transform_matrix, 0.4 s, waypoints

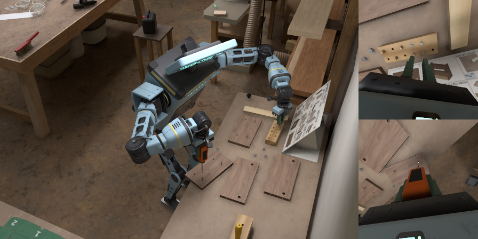R 404 -270 1017, 0 0 -100, -26 -96 0, 42. L 542 302 873, 5 -1 -100, 24 97 0, 22. Base. Camera 1113 -1189 2312, -50 54 -68, 77 64 -5
right matrix: 0.965 -0.264 0.000 0.404 -0.264 -0.965 -0.004 -0.270 0.001 0.004 -1.000 1.017; gripper: 0.042
left matrix: -0.970 0.238 0.047 0.542 0.237 0.971 -0.007 0.302 -0.047 0.005 -0.999 0.873; gripper: 0.022
base: 0.000 0.000 0.000

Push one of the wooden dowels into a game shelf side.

right matrix: 0.966 -0.257 -0.003 0.403 -0.257 -0.966 -0.006 -0.270 -0.001 0.006 -1.000 1.018; gripper: 0.032
left matrix: -0.969 0.247 0.009 0.550 0.247 0.969 0.000 0.289 -0.009 0.002 -1.000 0.868
base: 0.000 0.001 0.000
